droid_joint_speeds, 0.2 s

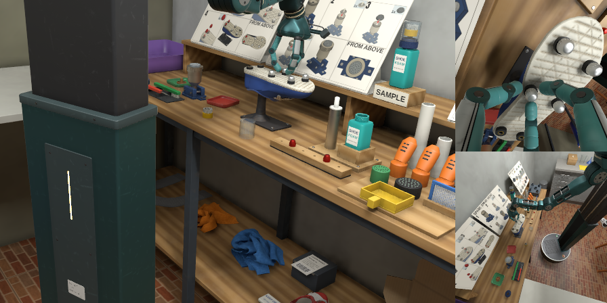R joints 7 40 61 -6 -70 -169, 619 -70 179, -14 5 -99, -94 29 15, 28, tips 0 -23 153, 19 11 152, -19 11 153. Torso joints 830. Base. Camera -752 -641 504, 81 44 -38, 50 -86 6

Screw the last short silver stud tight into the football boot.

[0.00, -0.01, 0.02, 0.00, -0.01, -0.03, 0.81, 0.000, 0.000, 0.000, 0.000, 0.000, 0.000, 0.000, 0.000, 0.000, 0.000, 0.000, 0.000, 0.00]
